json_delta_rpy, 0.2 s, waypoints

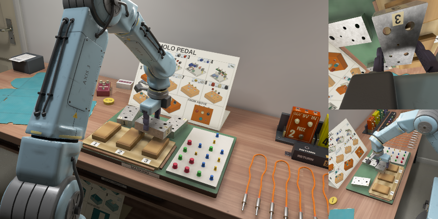R 561 -2 959, 1 1 -100, -100 10 -1, 59. Base. Camera -200 -325 1441, 82 32 -47, 39 -92 6

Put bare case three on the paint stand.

{"arm": {"position": {"x": -16.8, "y": -15.0, "z": -0.2}, "rotation": {"roll": -0.1, "pitch": 0.5, "yaw": -19.0}, "grip": 0.69}}
